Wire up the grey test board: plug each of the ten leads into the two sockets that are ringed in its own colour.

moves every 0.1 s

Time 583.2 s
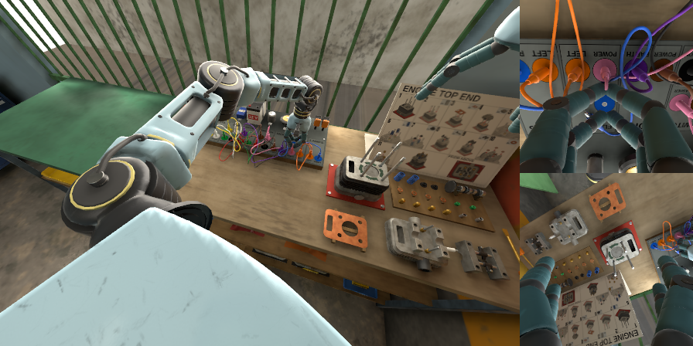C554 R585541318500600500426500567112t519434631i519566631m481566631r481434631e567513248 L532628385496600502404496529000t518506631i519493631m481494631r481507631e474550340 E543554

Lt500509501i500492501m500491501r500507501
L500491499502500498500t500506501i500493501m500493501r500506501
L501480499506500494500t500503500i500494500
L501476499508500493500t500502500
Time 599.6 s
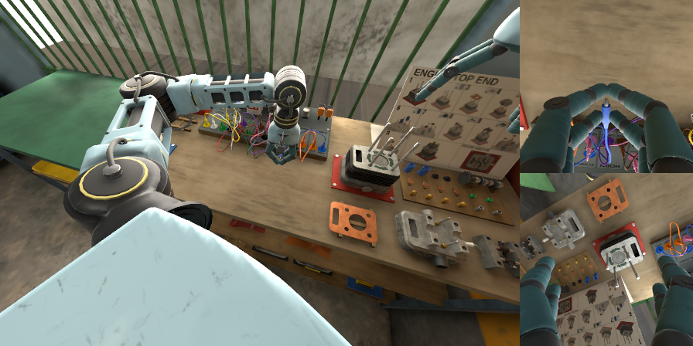C554 R585542318500600500426500567112t519434631i519566631m481566631r481434631e567514248 L512604340500600500402500522000t519507630i519494630m481489631r481511631e437555340 E543554

L476523456498510501500e483550485
L473525453499510501500e480544482
L472525451499511501500e478534481
L472526449500511501500e477524481
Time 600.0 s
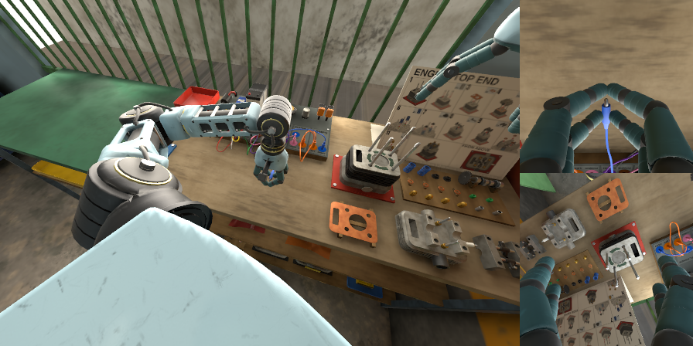C554 R585541318500600500426500567112t519434631i519566631m481566631r481434631e567514248 L504612325500600500406500534000t519507630i519494630m481489631r481511631e430569334 E543554

L474527451499511501500e478516483
L481522463499508501500e484510488
L489513478
hold
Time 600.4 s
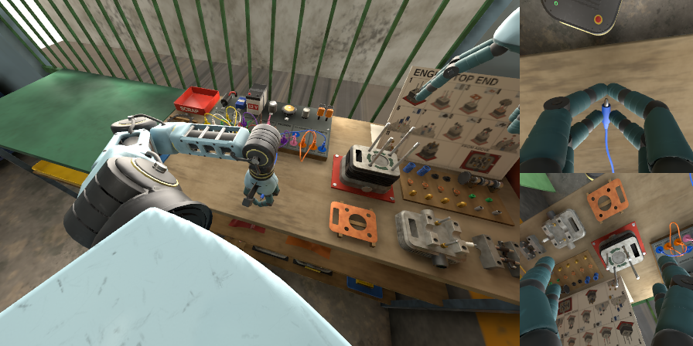C554 R585541318500600500426500567112t519434631i519566631m481566631r481434631e567514249 L498619314499600499409500542000t519507630i519494630m481489631r481511631e424573330 E543554

hold
L500499499500500500500
L500499499
L499500498499500500500
L497505494493501503500
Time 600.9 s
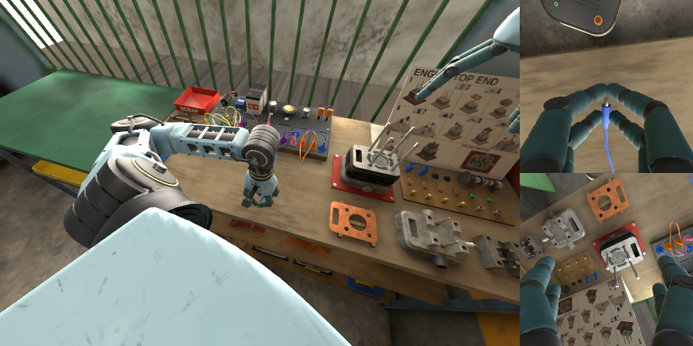C554 R585541318500600500426500567112t519434631i519566631m481566631r481434631e567514249 L497619314499600499409500542000t519507630i519494630m481489631r481511631e424573329 E543554

L494510490488503505500
L493512487488504505500
L493511487492503504500
L495508491496502502500
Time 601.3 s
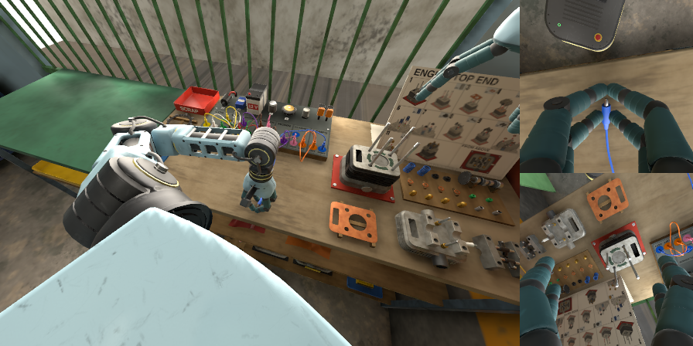C554 R585542318500600500426500567112t519434631i519566631m481566631r481434631e567514249 L496622311495599488410501544000t519507630i519494630m481489631r481511631e423574329 E543554

L497506494499501501500i500502499
Lt500501500i500499500m500503499r500497499
Lt500506500i500493500m500497500r500503500
Lt500509501i500490501m500492501r500507501
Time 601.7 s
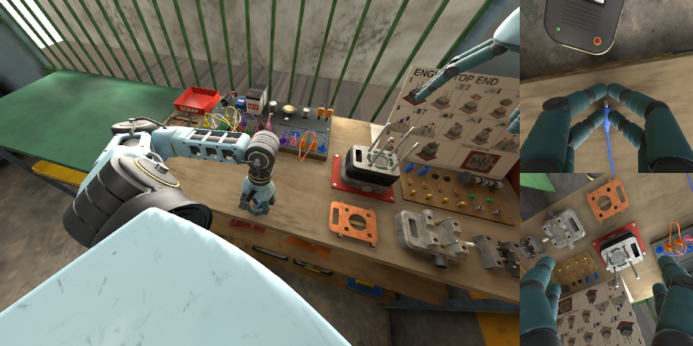C554 R585541318500600500426500567112t519434631i519566631m481566631r481434631e567514249 L495624309493599486411500545001t519509630i519492630m481490631r481510630e423574329 E543554

Li500491501m500492501r500508501
hold
Lm500498500r500502500
hold
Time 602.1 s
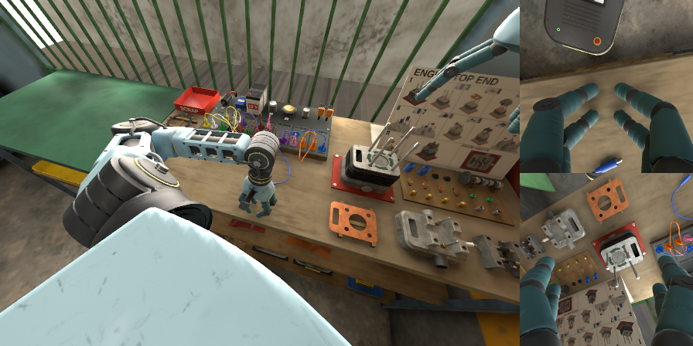C554 R585542318500600500426500567112t519434631i519566631m481566631r481434631e567514249 L495624309493599486411500545016t519516631i519484631m481483632r481517631e423575328 E543554

hold
hold
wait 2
L501500500
hold
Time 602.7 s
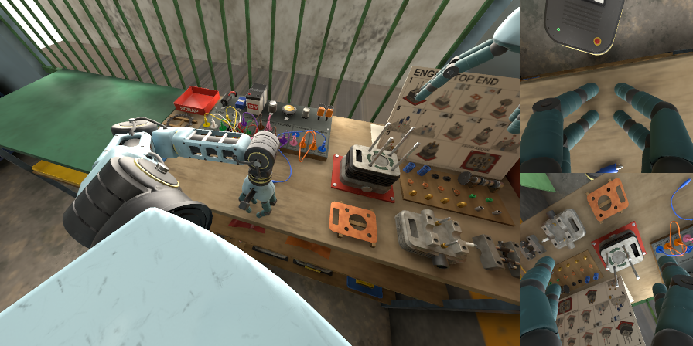C554 R585542318500600500426500567112t519434631i519566631m481566631r481434631e567514249 L495624309493599486411500545017t519517631i519483631m481483631r481517631e423575329 E543554

hold
hold
L500499499
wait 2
R500497497e500499501 L500497499
R500491497e500492501 L500491499e500491500
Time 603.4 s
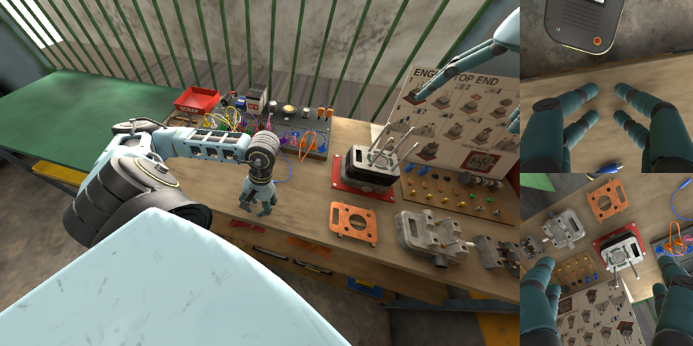C554 R585541318500600500426500567112t519434631i519566631m481566631r481434631e567514249 L495624309493599486411500545017t519517631i519483631m481483631r481517631e423575329 E543554

R500482497e499485502 L500481499e500483500
R500473497e495483506 L500473499e500476500
R499468498e491485511 L500468499e501473501
R499469498e493482509 L500468499e501472500
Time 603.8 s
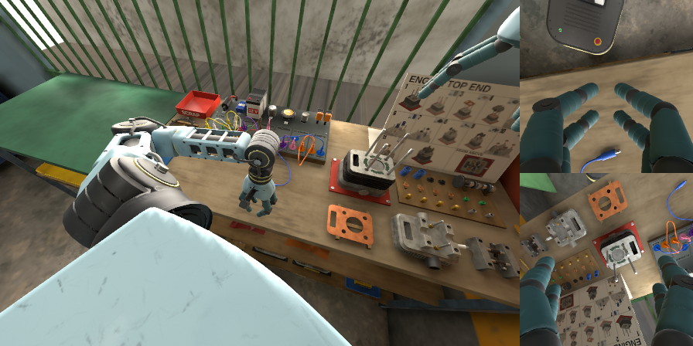C554 R585540318500600500426500567112t519434631i519566631m481566631r481434631e566514250 L495623309493599486411500545017t519517631i519483631m481483631r481517631e423573329 E543554

R499474498e501473500 L500473499e500473500
R500483497e508469492 L500482499e500478499
Re508479493
hold
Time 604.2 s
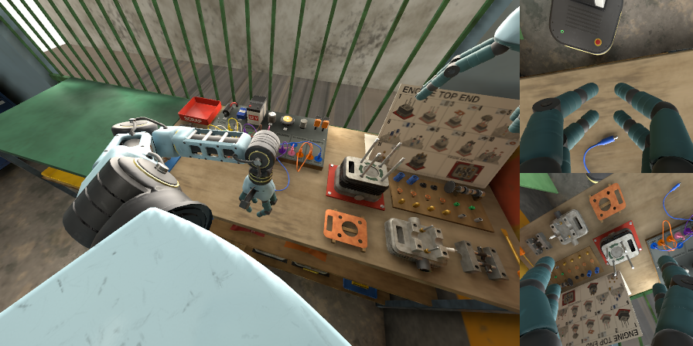C554 R585541318500600500426500567112t519434631i519566631m481566631r481434631e567514249 L495624309493599486411500545017t519517631i519483631m481483631r481517631e423575329 E543554

hold
hold
L501501507501512499500t500499500i500501500m500501500r500499500
L502503514503524498500
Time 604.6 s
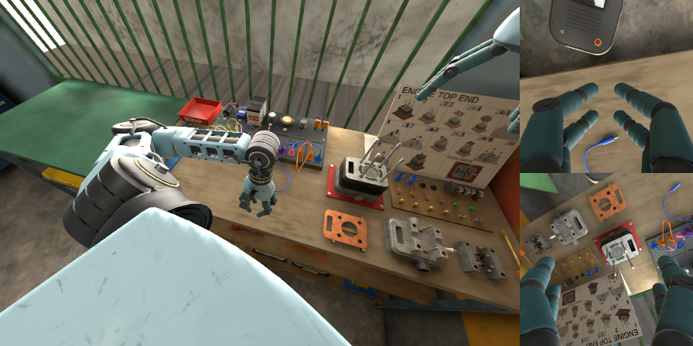C554 R585542318500600500426500567112t519434631i519566631m481566631r481434631e567514248 L495624309493599486411500546017t519517631i519483631m481483631r481517631e423575328 E543554

R500499497 L504504521504534498500
L504505523504537497500
L505505524503537497500
L505505525503537496500
